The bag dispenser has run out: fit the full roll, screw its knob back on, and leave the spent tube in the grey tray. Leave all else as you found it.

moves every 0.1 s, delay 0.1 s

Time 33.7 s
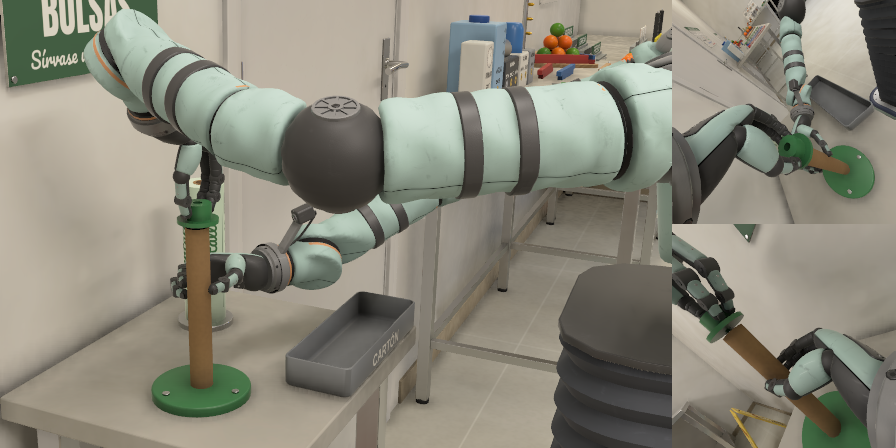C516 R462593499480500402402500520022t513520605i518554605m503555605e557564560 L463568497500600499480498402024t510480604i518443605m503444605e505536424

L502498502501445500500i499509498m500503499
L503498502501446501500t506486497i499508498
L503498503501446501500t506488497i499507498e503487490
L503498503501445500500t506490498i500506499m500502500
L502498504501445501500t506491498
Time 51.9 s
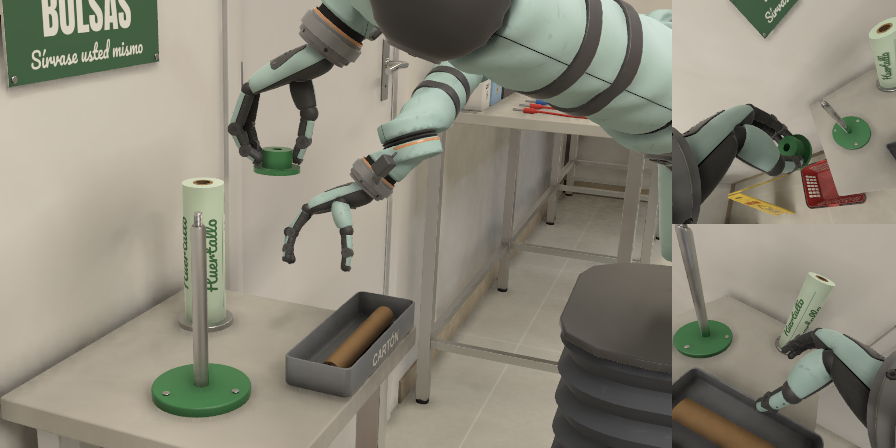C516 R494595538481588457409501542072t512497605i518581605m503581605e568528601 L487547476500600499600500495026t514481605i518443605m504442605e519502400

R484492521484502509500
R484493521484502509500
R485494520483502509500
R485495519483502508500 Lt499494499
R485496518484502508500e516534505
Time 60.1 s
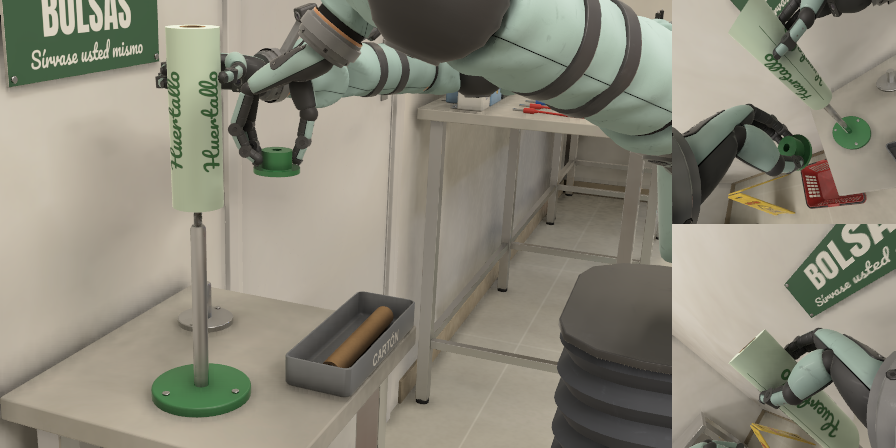C516 R462533499480500402402500520051t512506605i517570605m503570606e554536580 L487547475500600499600500495026t513481605i518443606m503442605e519502400

R503508500t501521498i501487498m501492498
R503508500
R503508500
R503508500
R503507501
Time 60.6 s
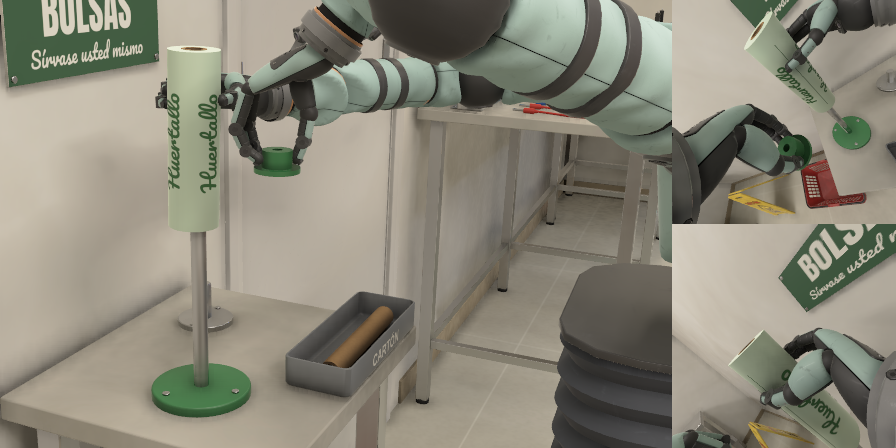C516 R462537499480500402402500520051t512506605i519570605m504570605e554540579 L487547475500600499600500495026t513481605i518443606m503443605e519502400

R503506500
hold
R501499500
Rt503521498
hold
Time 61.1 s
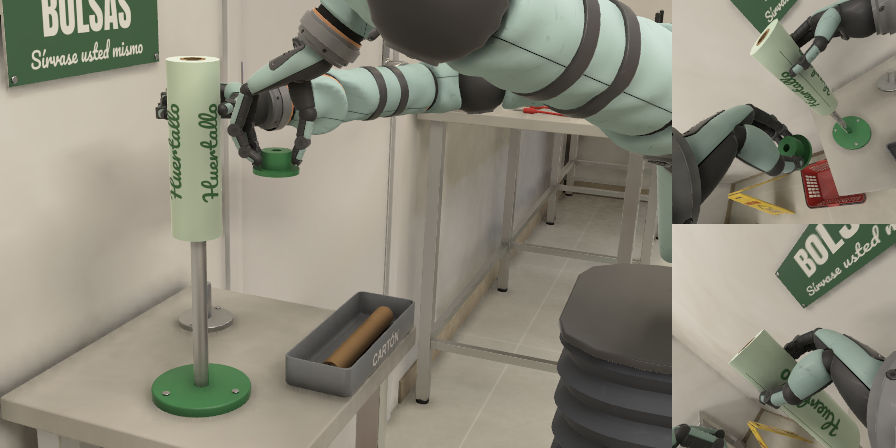C516 R462540499480500402402500520051t512506605i518570605m503570605e554541579 L487547475500600499600500495026t513481605i518443606m503443605e519502400

hold
hold
R503497500
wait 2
R503497501
hold
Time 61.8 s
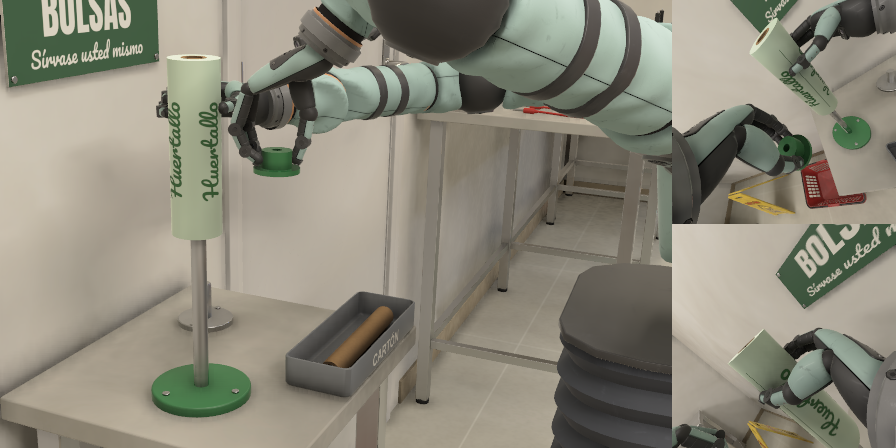C516 R463539499480500402402500520051t512506605i518570605m503570605e554541579 L487547475500600499600500495026t513481605i518443606m503443605e519502400

R503503500
R503512500
R503524500
R503535501499500500500
R502543501
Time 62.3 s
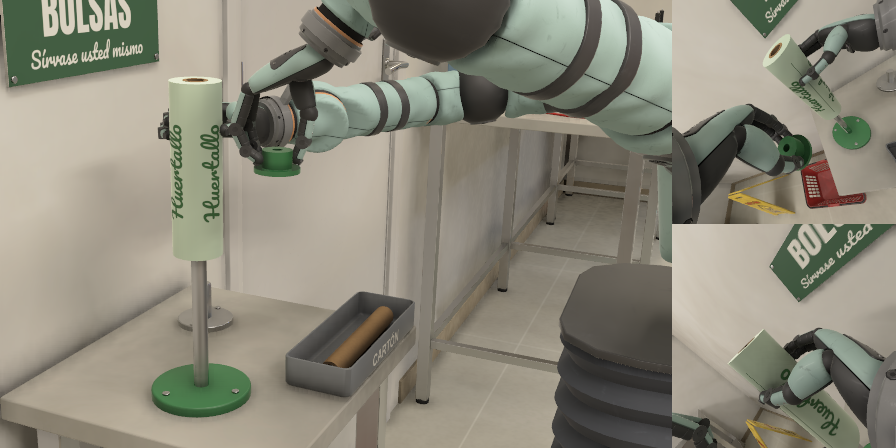C516 R463550499480500402402500520051t512506605i518570605m503570605e555548578 L487547475500600499600500495026t513481605i518443606m503443605e519502400

R502544500
R503544500
R503544500
R502543500
R502541501
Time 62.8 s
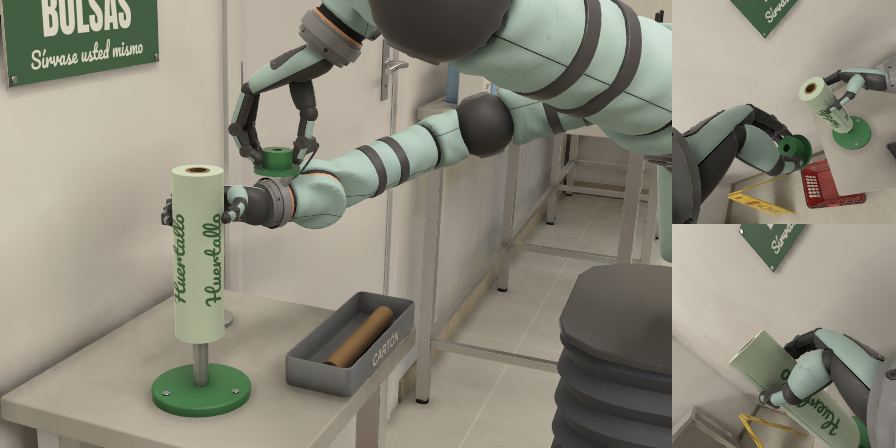C516 R463576499480499402402500520051t512506605i518570605m503570605e556557571 L487547475500600499600500495026t513481605i518443606m503443605e519502400

R502533501
R502521500
R502510500
hold
R502498501
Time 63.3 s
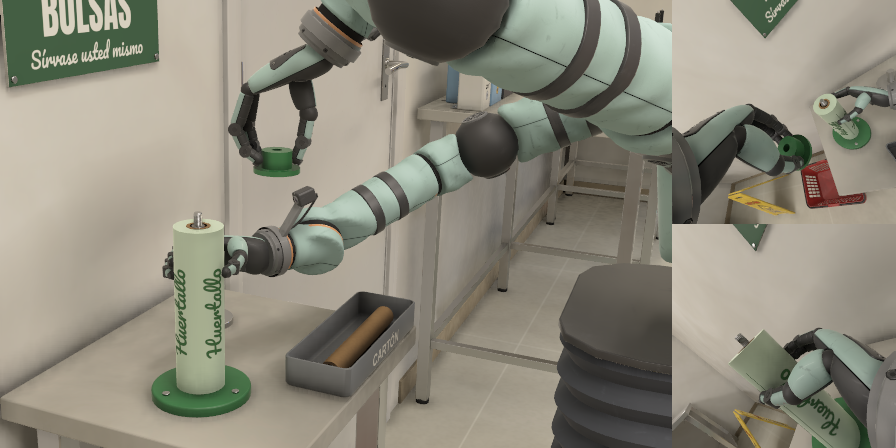C516 R463587499480499402402500520051t512506605i518570605m503570605e556562564 L487547475500600499600500495026t513481605i518443606m503443605e519502400

Lt499493498m501502499
hold
Rt504521498i499487499
hold
R502497501
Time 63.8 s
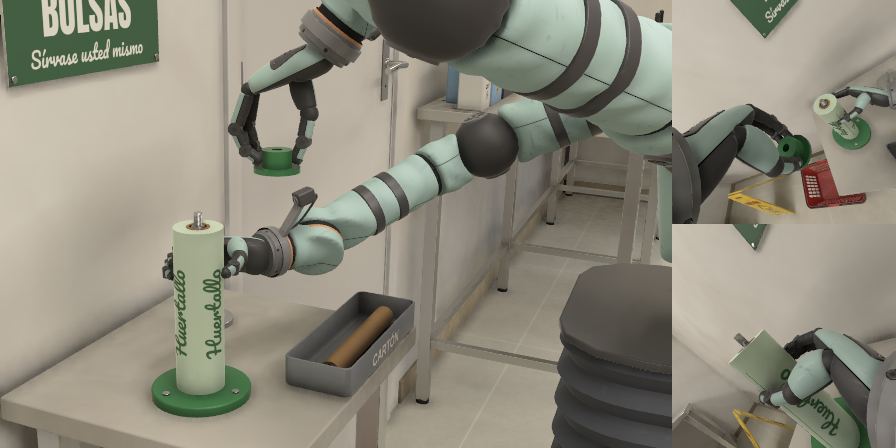C516 R463587499480499402402501520051t513506605i518570605m503570605e556562564 L487547475500600499600500495026t512481604i518443606m504442605e519502400

hold
R502497500 Lt502493499i499505499
hold
hold
R502498501t502516499i500490499m500494499 L498500504501496500500
Rt501505500i500497500m500498500 L494502508501491501500
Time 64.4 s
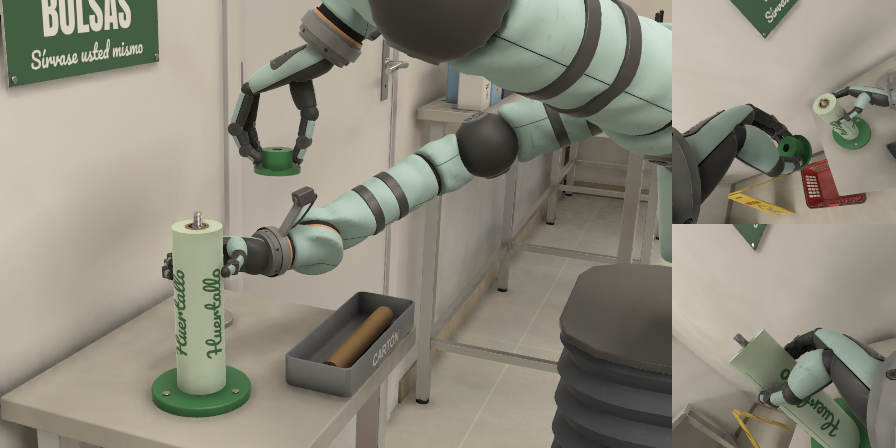C516 R463587499480499402402500520051t513506605i518570605m503570605e556562564 L487547476500600500600500496026t513481604i517443606m504442605e518502401

Rt500499500i500501500m500501500 L490504511500487501500
R502498503t500499500i500501500 L487506514500484501500
R504498511t500499500i500502500m500502500 L485506515500482501500
R506498521t500499500i500503500m500503500 L486506515500482501500t501492499
R508498535t500495500i500507500m500507500 L486506515500483501500t501491498i500506498m500503499
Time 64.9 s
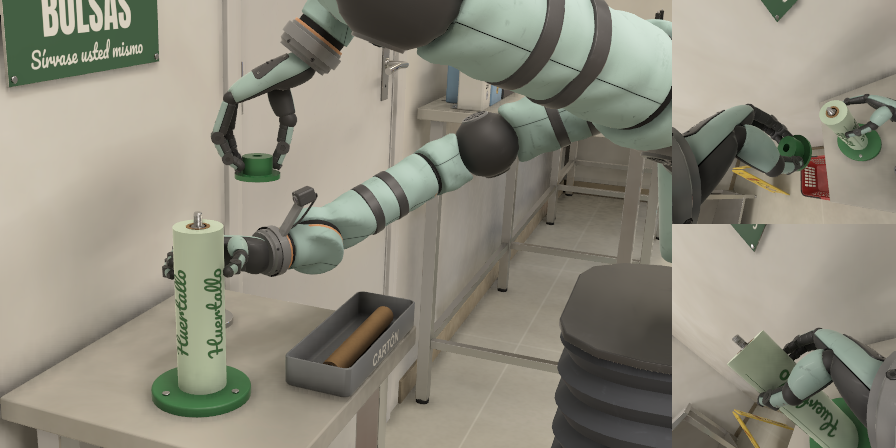C516 R463587502480499402402500520056t513503605i518572605m503572605e557561568 L479551482499600500597501524026t513481604i517443606m504442605e511501415

R510499545t500491500i500511500m500511500 L486506515500483501500t501490498m500504499
R511498550t500493500 L486506514501482502500
R511498548t500497500 L486506514501482502500
R509498538m501502500 L486506514500482501500
R506498526 L486506514500483501500
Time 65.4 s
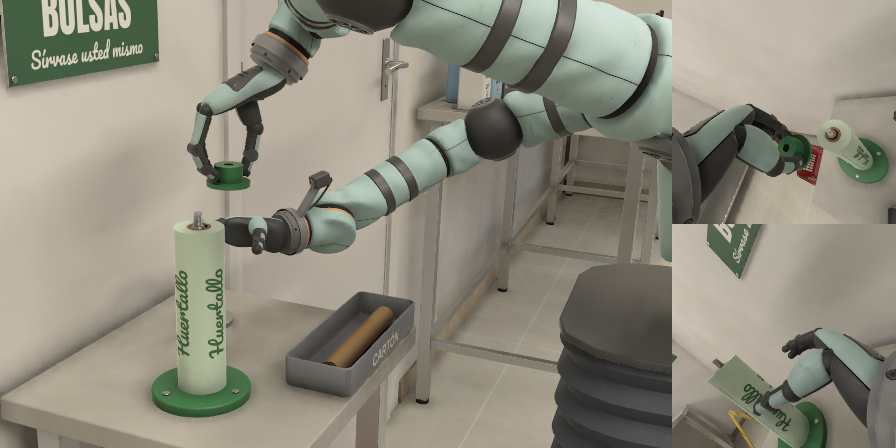C516 R468588526479499402402501521076t513495605i518583605m503583605e563558585 L471555490498600500583501555025t513481604i518443605m504443605e508500433

R504498513 L486506514501483501500
L486507513501483501500
L490511510501487501500
L495514506500492501500
L498509502
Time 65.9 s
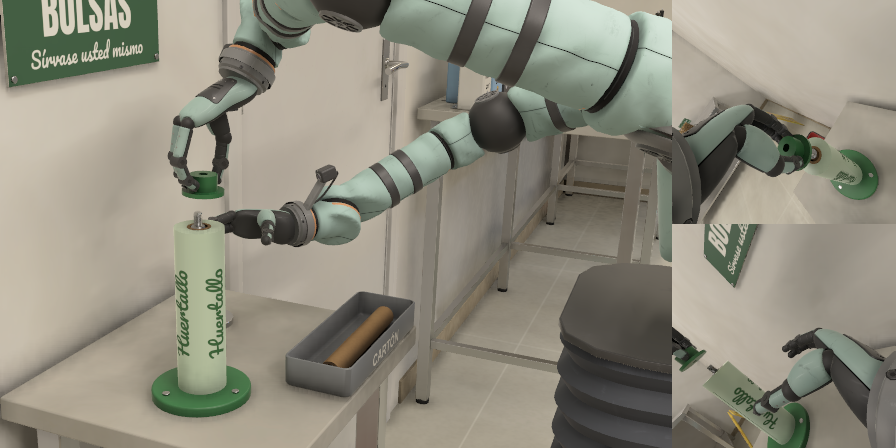C516 R469588531480499402402501520076t512495605i518583605m504584605e564557587 L463562498497600500563502577025t513481604i518443605m504443605e507503448

Lt501492499m500503499
Lt501493499i499504499m500502499
hold
hold
hold
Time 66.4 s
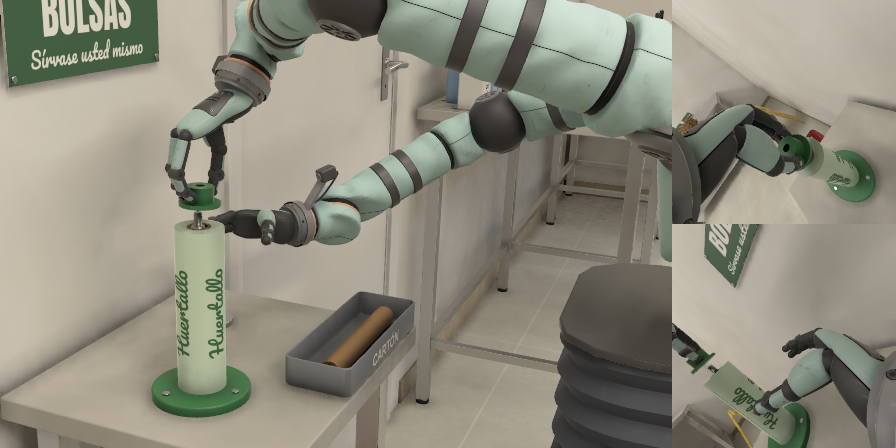C516 R469587531480499402402500520076t512495605i518583605m504584605e564557587 L463563498497600500563502578026t513481605i517443605m504443605e507503448

R501499499
L501498499
R501498499
hold
hold
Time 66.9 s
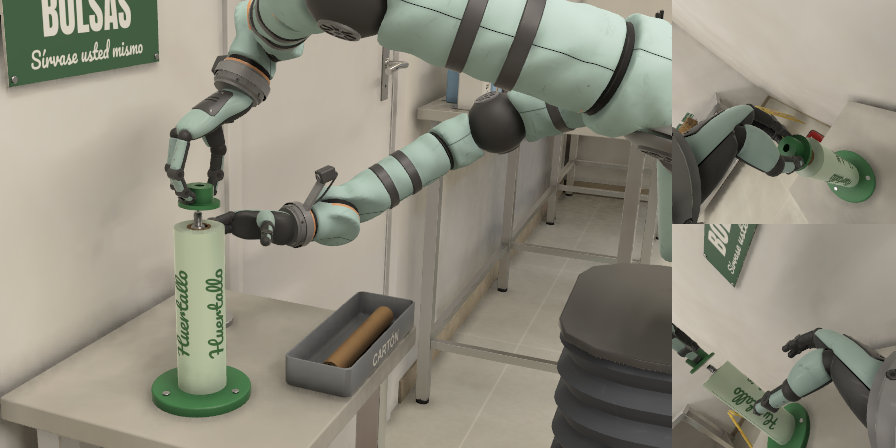C516 R469588531480499402402500520076t512495605i518583605m504584605e564557587 L463563498497600500563502578026t513481605i517443605m504443605e507503448

L500500498502500499500
L499503498502500497500
L500503498
L501503499501500499500
L501503500
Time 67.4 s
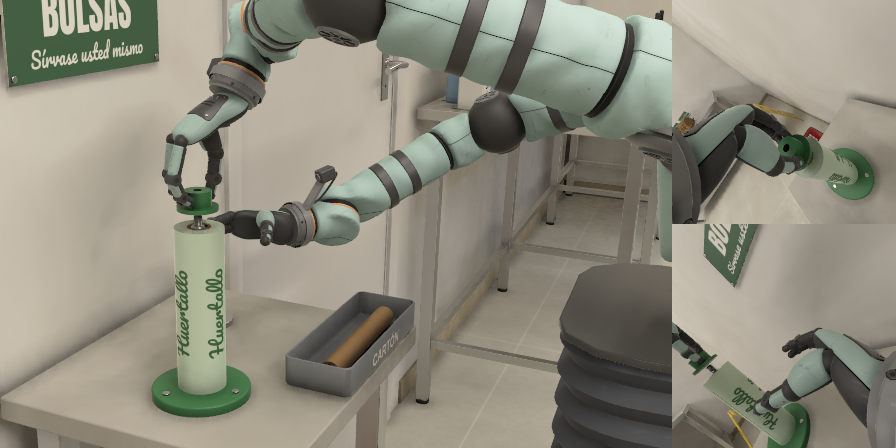C516 R469588530480499402402501520076t512495605i518583605m504584605e564557587 L463565497500600502563499578026t513481605i517443605m504443605e506505447

L501503500
L501502500
L502501500
L502500499
L501499499
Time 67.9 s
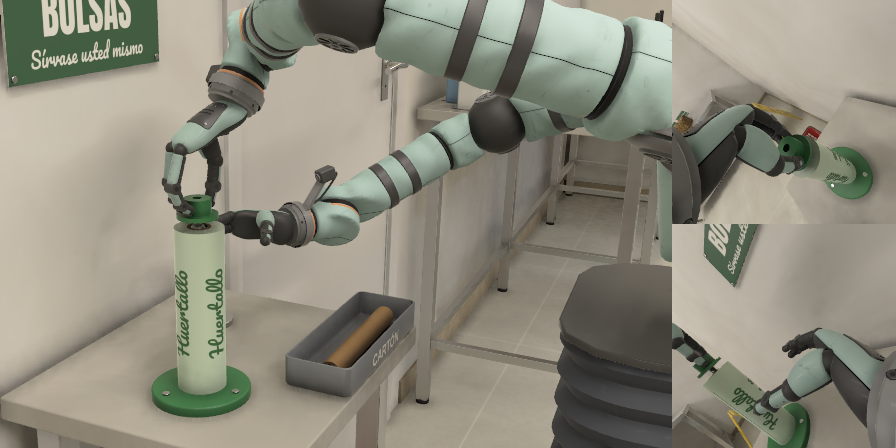C516 R469588531480499402402500520076t512495605i518583605m504584605e564557587 L463567497500600502563498578026t513481605i517443605m504443605e506506447

hold
hold
L502501500t500491498i500505499
L502503500500501500500t500487497i500508498m500504499
L501501500500507500500
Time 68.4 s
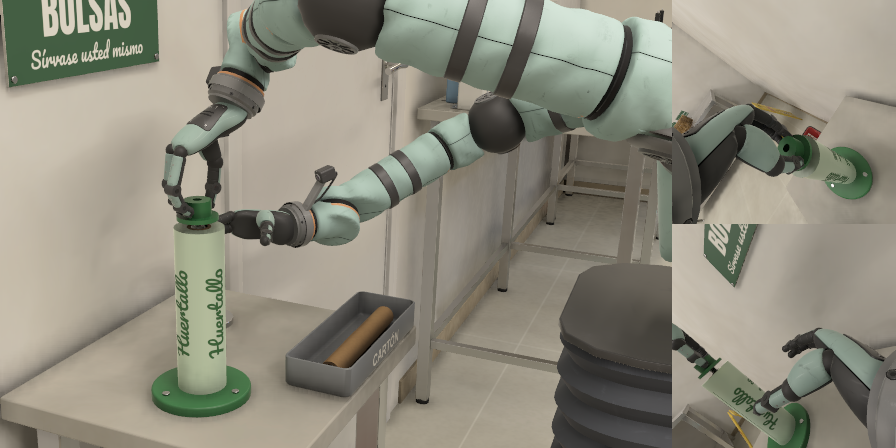C516 R469588531480499402402500520076t512495605i518583605m504584605e564557587 L463567497500600502563498577025t513481604i517443605m504443605e506506447

L501500500500515500500t500486497i500509498e497511487
Re500504498 L501500500500531500500t501485496i500510497m500505498
L500500500500545500500t501483495i500511497m500506498
L500500501500551500500t501482495i500512497
L501500501499553500500
